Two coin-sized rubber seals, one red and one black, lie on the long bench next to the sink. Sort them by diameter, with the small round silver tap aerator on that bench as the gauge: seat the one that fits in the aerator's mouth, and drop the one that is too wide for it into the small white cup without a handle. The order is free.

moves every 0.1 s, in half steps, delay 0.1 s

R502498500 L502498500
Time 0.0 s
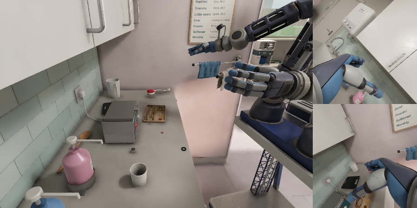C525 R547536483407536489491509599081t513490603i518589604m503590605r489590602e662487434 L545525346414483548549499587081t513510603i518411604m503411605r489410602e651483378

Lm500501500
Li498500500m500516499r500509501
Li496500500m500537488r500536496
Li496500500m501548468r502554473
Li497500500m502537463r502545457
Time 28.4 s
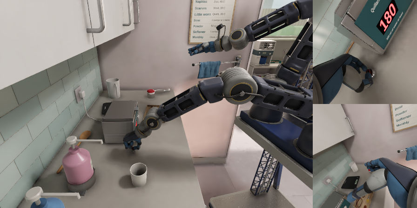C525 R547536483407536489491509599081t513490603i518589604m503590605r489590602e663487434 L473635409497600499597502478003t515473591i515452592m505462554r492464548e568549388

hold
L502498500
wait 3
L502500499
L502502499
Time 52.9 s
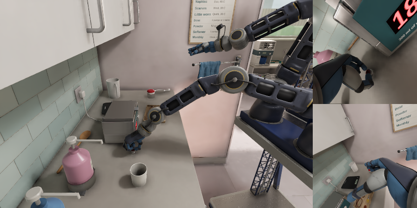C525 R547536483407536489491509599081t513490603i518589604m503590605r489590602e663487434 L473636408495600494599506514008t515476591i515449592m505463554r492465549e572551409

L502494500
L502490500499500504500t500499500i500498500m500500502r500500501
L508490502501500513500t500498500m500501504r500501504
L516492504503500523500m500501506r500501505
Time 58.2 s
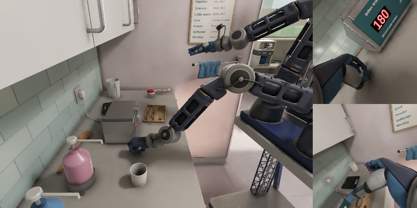C525 R547536483407536489491509599081t513490603i518589604m503590605r489590602e663487434 L475638408467594509591534476000t515463588i515448590m506463556r492466551e571546399

Li501508497r500499498
Lm500499498
Lr500499498
Lt501495498i501507497
Lt500499500i500503499r500499500
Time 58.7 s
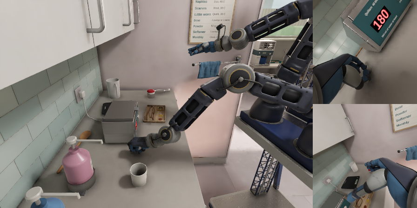C525 R547536483407536489491509599081t513490603i518589604m503590605r489590602e663487434 L475638408467594509591534476000t515463588i515448590m506462553r492465548e571546399

Lt500500501i500502500m500501502r500500502
Lm500501503r500501503
Li500502499m500501503
Lm500500503r500501502
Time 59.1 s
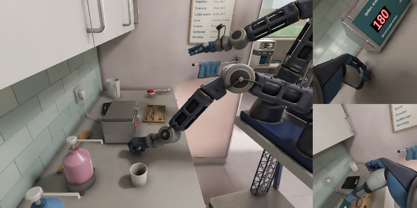C525 R547536483407536489491509599081t513490603i518589604m503590605r489590602e663487434 L475638408467594509591534476000t515463588i515448591m506463555r492465549e571546399

hold
hold
hold
hold
hold
hold
hold
Li500503499
Lt500501501
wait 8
Lt501501502
hold
hold
hold
L502502500498500493500t500501501i500502499
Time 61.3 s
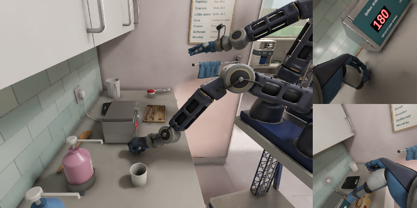C525 R547536483407536489491509599081t513490603i518589604m503590605r489590602e663487434 L475638408467594509591534476000t515463588i515448591m506463557r492466551e571546399

L502500500497500487500t500500501i500501500
L502502500497500487500t500501500i500499500
L502502499497500489500t500503500i500497500
L502504499
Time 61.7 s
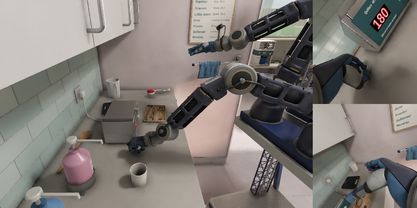C525 R547536483407536489491509599081t513490603i518589604m503590605r489590602e663487434 L476638408474596507593526475000t515463588i515447590m506463557r492466551e570545396

L502506499
L504506501500500498500
L504506501i499499502
L502506500i499499502
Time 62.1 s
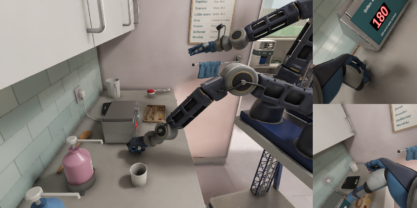C525 R547536483407536489491509599081t513490603i518589604m503590605r489590602e663487434 L476639408476597507594525475000t515466588i515445589m506463557r492466551e570545394

Le500506510
L504502501i499498503
L504496501
L502490499
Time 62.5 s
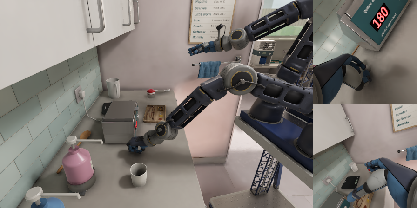C525 R547536483407536489491509599081t513490603i518589604m503590605r489590602e662486434 L476639408477597507594524475000t515466588i515445590m506463557r492466551e570545395

L502484499
L502478500
L502478500
L502484500
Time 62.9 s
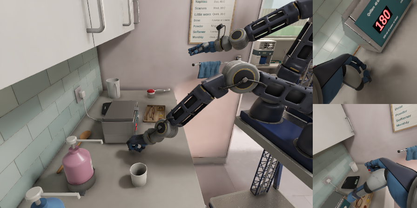C525 R547536483407536489491509599081t513490603i518589604m503590605r489590602e663487434 L476635408477597506594524475000t515466588i514444592m506463557r492466551e571543394

Li500501499
hold
hold
hold
